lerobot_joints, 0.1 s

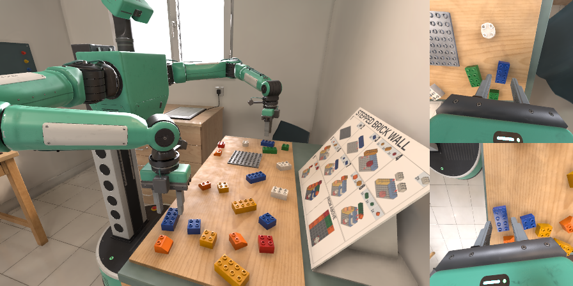R joints 82 81 -95 120 -98 80 -60, 450 -422 53, 0 0 -100, 98 18 0, 44. L joints 95 34 -105 88 94 -78 43, 654 186 81, 1 0 -100, 16 99 0, 44. Torso joints 633. Base. Camera 690 -795 406, -28 89 -37, 96 30 -1
{"right_j1.pos": 82.2, "right_j2.pos": 80.5, "right_j3.pos": -94.6, "right_j4.pos": 120.2, "right_j5.pos": -97.7, "right_j6.pos": 79.8, "right_j7.pos": -59.9, "right_grip.pos": 40, "left_j1.pos": 94.8, "left_j2.pos": 34.5, "left_j3.pos": -104.8, "left_j4.pos": 87.6, "left_j5.pos": 93.9, "left_j6.pos": -77.7, "left_j7.pos": 43.2, "left_grip.pos": 40, "t1.pos": 632.6, "forward.pos": 0.0, "left.pos": 0.0, "turn_left.pos": 0.0}

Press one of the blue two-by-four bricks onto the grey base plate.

{"right_j1.pos": 81.2, "right_j2.pos": 80.1, "right_j3.pos": -96.2, "right_j4.pos": 119.6, "right_j5.pos": -99.2, "right_j6.pos": 77.5, "right_j7.pos": -59.7, "right_grip.pos": 40, "left_j1.pos": 94.7, "left_j2.pos": 34.4, "left_j3.pos": -104.8, "left_j4.pos": 87.6, "left_j5.pos": 93.8, "left_j6.pos": -77.6, "left_j7.pos": 43.2, "left_grip.pos": 40, "t1.pos": 633.3, "forward.pos": -0.1, "left.pos": -0.1, "turn_left.pos": 0.0}
